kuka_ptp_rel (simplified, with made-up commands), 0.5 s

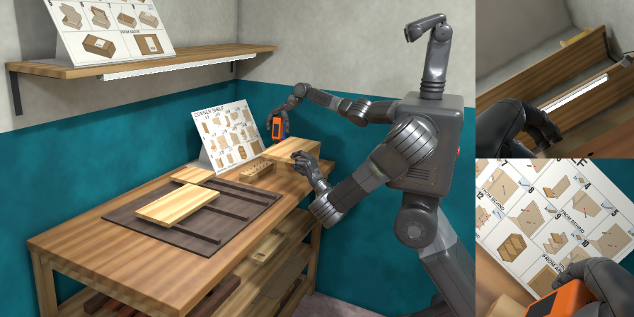R joints 70 40 -35 42 56 -66 -14, 659 -482 169, 0 0 -100, 100 3 0, 79, tips 15 -2 125, 21 92 126, 4 92 125, -12 92 121, -28 93 108. L joints 39 -6 -94 65 -92 -85 117, 455 -172 140, 97 -22 2, 2 -1 -100, 21, tips 14 -28 122, 23 -63 124, 5 -65 124, -10 -42 58, -22 -41 54. Torso joints 314. Base. Camera -50 1296 689, 43 -84 -34, -88 -47 3

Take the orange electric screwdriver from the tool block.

R: PTP_REL {A1 -0.89, A2 -0.21, A3 0.17, A4 -0.25, A5 0.02, A6 0.95, A7 -0.21}
R: GRIP(61.5)
R: SET_thumb({thumb_x 0.0, thumb_y 4.7, thumb_z 0.2})
R: SET_index({index_x 0.0, index_y -2.0, index_z 0.0})
R: SET_middle({middle_x 0.0, middle_y -1.0, middle_z 0.0})
L: GRIP(20.2)
L: SET_index({index_x -0.9, index_y 0.0, index_z -0.5})
